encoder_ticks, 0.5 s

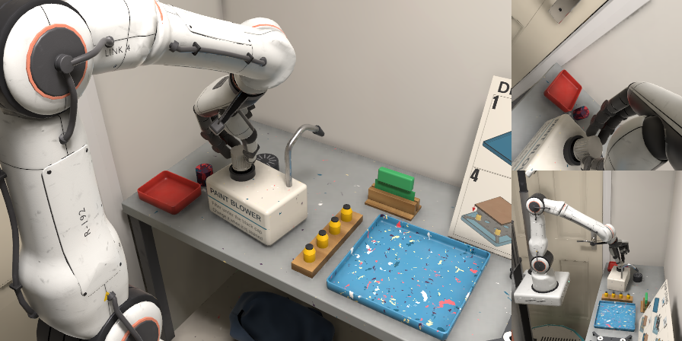R joints -1 -5 123 32 56 -129, 528 129 996, 31 -6 -95, 16 99 -1, 28, tips 21 41 176, 34 90 178, 9 90 177, -15 61 79, -31 59 72. Torso joints 463. Base. Camera -210 -448 1603, 66 48 -57, 55 -83 -6
2034,1988,3449,2409,2687,584,28,21,41,176,34,90,178,9,90,177,-15,61,79,-31,59,72,463,0,0,2048

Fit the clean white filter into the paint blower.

2034,1994,3454,2418,2678,577,13,24,60,171,32,80,175,9,82,174,-15,61,79,-30,59,72,463,0,0,2048
